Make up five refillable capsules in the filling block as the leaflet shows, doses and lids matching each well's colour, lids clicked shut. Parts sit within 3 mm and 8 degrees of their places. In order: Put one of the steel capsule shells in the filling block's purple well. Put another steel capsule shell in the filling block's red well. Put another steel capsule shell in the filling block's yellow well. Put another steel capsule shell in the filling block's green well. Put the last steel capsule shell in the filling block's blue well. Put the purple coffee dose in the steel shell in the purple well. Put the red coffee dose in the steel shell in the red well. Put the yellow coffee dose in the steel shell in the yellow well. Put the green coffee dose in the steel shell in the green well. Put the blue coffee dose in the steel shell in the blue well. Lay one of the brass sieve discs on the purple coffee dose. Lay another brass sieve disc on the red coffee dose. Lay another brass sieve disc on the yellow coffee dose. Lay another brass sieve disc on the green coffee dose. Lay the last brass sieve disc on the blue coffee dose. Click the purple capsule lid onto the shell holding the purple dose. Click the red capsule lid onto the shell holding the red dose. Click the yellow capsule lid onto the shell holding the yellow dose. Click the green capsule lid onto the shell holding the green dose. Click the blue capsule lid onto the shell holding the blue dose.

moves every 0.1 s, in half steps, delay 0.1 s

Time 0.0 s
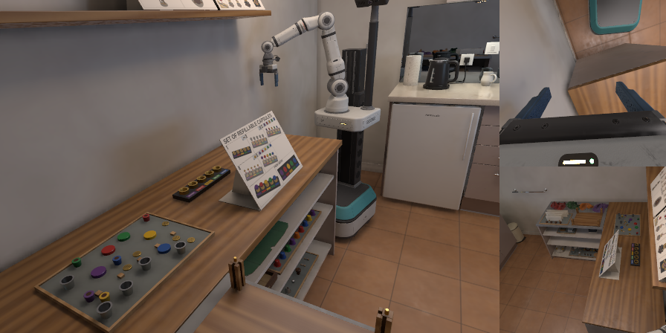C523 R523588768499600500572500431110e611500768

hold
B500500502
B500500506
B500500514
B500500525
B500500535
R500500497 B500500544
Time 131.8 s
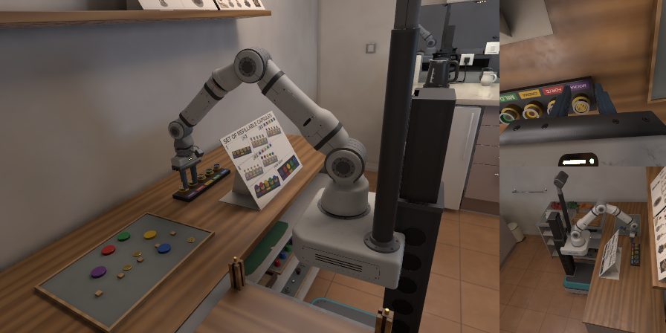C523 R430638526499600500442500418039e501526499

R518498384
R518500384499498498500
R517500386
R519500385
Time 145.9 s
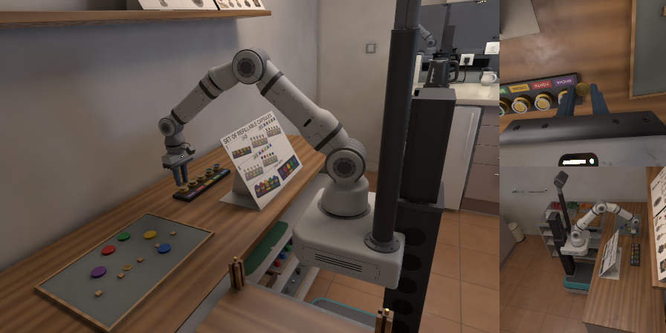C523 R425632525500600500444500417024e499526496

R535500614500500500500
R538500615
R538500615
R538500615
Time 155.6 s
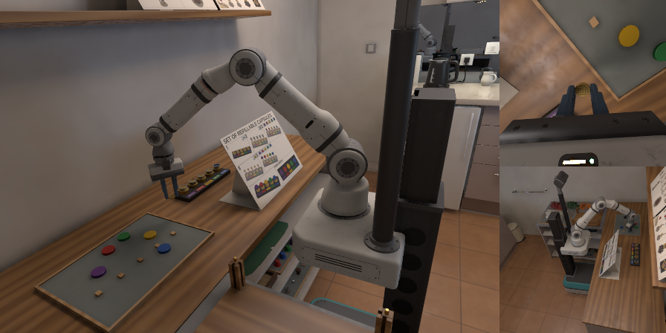C523 R420633501499600499410499456024e498525486

R535498610502482499500
R535500610500482500500
R535500610500482500500
R537500609500482500500
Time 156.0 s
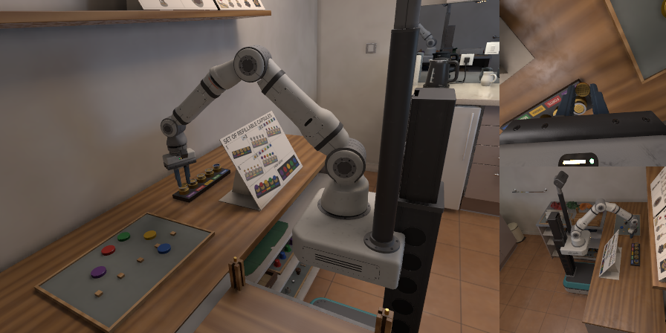C523 R427633523500600500416500445024e501525496

R535498610502482499500
R535500610502480499500
R536502612500480500500
R536500612501482502500
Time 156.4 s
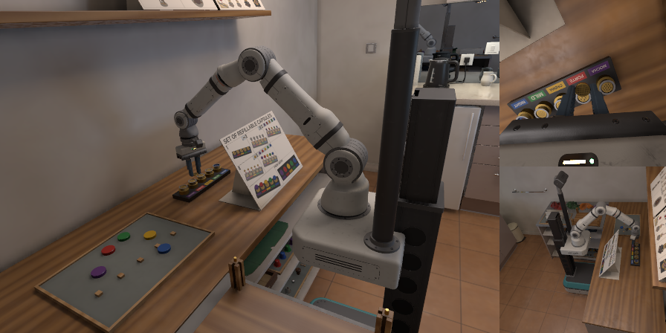C523 R434633545500600500424500435024e504526507

R535498610501482502500
R535500610502482499500
R535504610500482500500
R534506604500482500500
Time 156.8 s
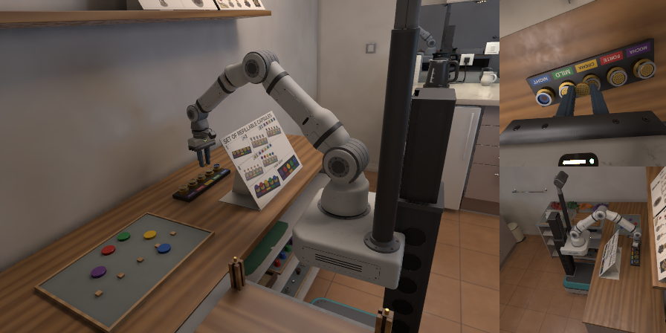C523 R441633567500600500433499425024e507530518

R532508594500482500500
R523514572502484499500
R515520548502488499500
R506514521
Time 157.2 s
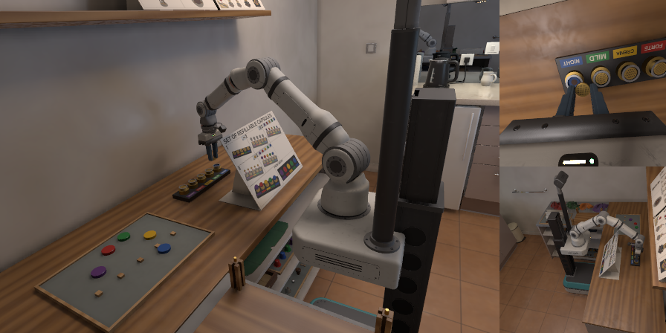C523 R447634586500600499443499418024e508537528

hold
R500498500
hold
hold
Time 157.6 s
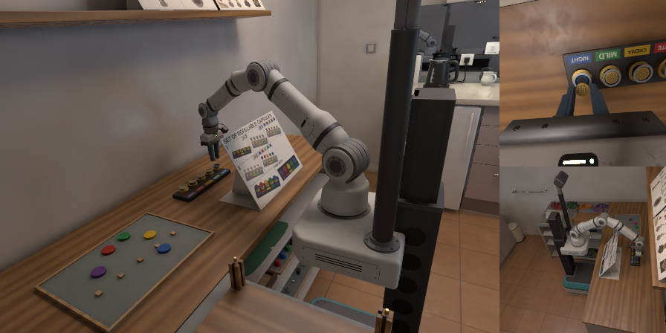C523 R448636589500600500445500416024e508539530

R502510499
R504520498
R504526498
R502524499
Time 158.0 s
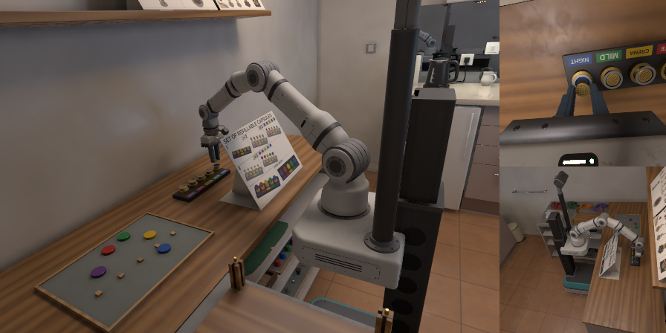C523 R449639589500600500445500416024e508539530

R502520499
R502514499
R502508499
R500506500501500502510
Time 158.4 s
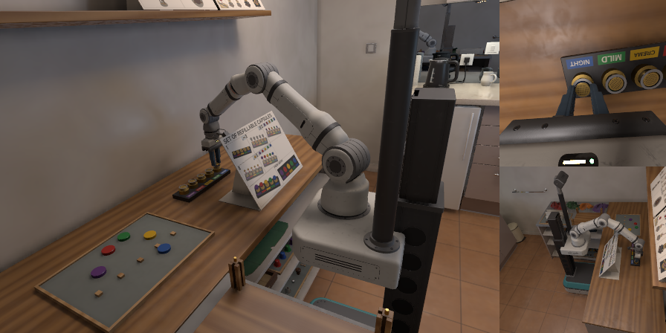C523 R449642589500600500445500416024e507541531

R500504500501500502506
hold
hold
hold
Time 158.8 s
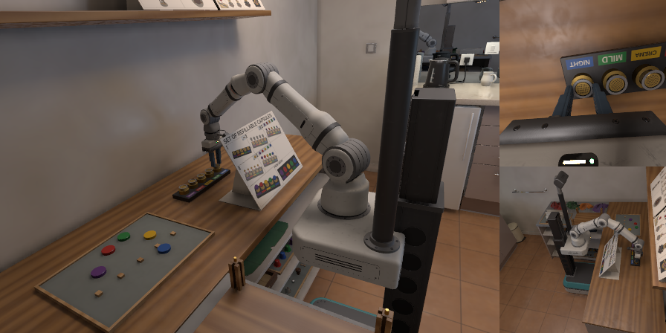C523 R449643589499600500445500416030e507541531

hold
R500496500
R499482498
R496466491
R486468467
R476480438500500500525
